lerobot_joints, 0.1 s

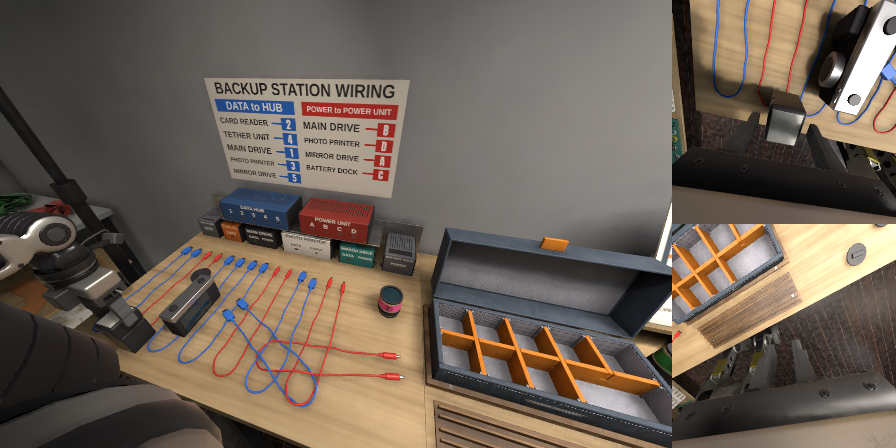R joints 81 80 -57 120 101 -112 41, 331 -350 272, 0 0 -100, 0 -100 0, 22. L joints 103 136 -105 111 79 -88 -6, 112 573 97, 0 0 -100, 29 -96 0, 66. Torso joints 467. Base. Head 31 34. Camera 115 46 508, 70 43 -57, 52 -85 0
{"right_j1.pos": 81.2, "right_j2.pos": 80.0, "right_j3.pos": -57.1, "right_j4.pos": 120.0, "right_j5.pos": 101.3, "right_j6.pos": -111.7, "right_j7.pos": 41.4, "right_grip.pos": 20, "left_j1.pos": 103.0, "left_j2.pos": 135.9, "left_j3.pos": -105.2, "left_j4.pos": 111.4, "left_j5.pos": 79.3, "left_j6.pos": -88.0, "left_j7.pos": -6.5, "left_grip.pos": 60, "t1.pos": 466.7, "forward.pos": 0.0, "left.pos": 0.0, "turn_left.pos": 0.0, "pan.pos": 31.4, "tilt.pos": 34.5}

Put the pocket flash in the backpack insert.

{"right_j1.pos": 81.2, "right_j2.pos": 80.0, "right_j3.pos": -57.1, "right_j4.pos": 120.0, "right_j5.pos": 101.3, "right_j6.pos": -111.7, "right_j7.pos": 41.4, "right_grip.pos": 20, "left_j1.pos": 103.2, "left_j2.pos": 135.8, "left_j3.pos": -107.5, "left_j4.pos": 110.8, "left_j5.pos": 78.4, "left_j6.pos": -85.8, "left_j7.pos": -6.5, "left_grip.pos": 60, "t1.pos": 466.7, "forward.pos": 0.0, "left.pos": 0.0, "turn_left.pos": 0.0, "pan.pos": 31.3, "tilt.pos": 34.5}
